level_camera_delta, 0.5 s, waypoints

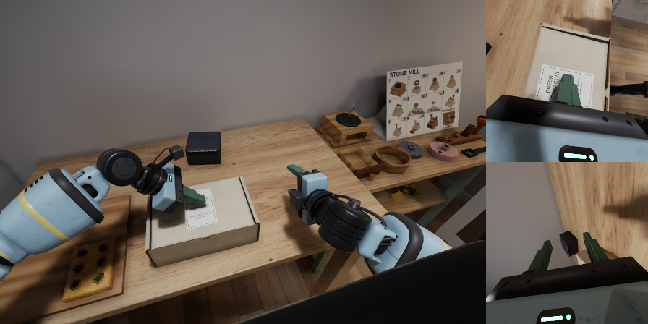R 131 445 409, -24 40 89, 9 92 -39, 60. L -111 469 366, 64 74 19, 24 3 -97, 0. Base. Camera 584, 0 68 73, 100 0 0

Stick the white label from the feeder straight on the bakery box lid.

R500500499500500500500 L504514484499499500500 B500500500
